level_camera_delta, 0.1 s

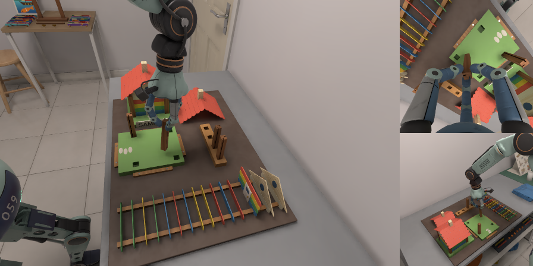R -61 368 410, -7 99 -13, -47 8 88, 16, tips 0 -15 147, 14 8 146, -14 8 146. Base. Camera 1320, 6 70 71, 100 -8 0

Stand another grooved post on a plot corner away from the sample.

R478500489499481505485t500503499i497498499m503498499
